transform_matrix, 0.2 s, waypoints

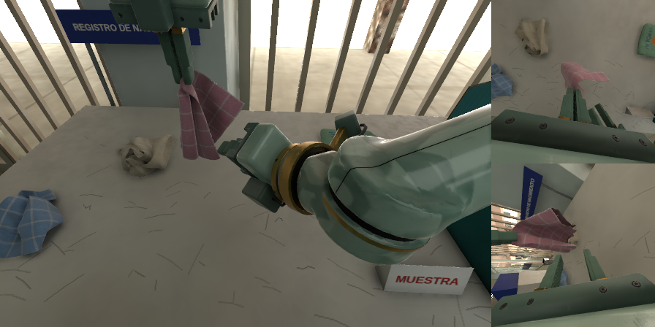R 479 29 201, 70 55 -46, 3 -66 -75, 40. L 548 111 300, 21 0 -98, -10 -100 -2, 3. Base. Head 3 42. Camera 220 4 425, 74 4 -67, 5 -100 0
right matrix: 0.715 0.031 0.699 0.479 -0.510 -0.660 0.551 0.029 0.479 -0.750 -0.456 0.201; gripper: 0.040
left matrix: 0.973 -0.095 0.211 0.548 -0.098 -0.995 0.003 0.111 0.209 -0.023 -0.978 0.300; gripper: 0.003
base: 0.000 0.000 0.000
head: 0.052 0.734

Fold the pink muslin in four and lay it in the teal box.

right matrix: 0.705 0.121 0.699 0.480 -0.412 -0.733 0.542 0.030 0.577 -0.670 -0.467 0.200
left matrix: 0.973 -0.094 0.212 0.549 -0.097 -0.995 0.002 0.111 0.210 -0.023 -0.977 0.300; gripper: 0.000
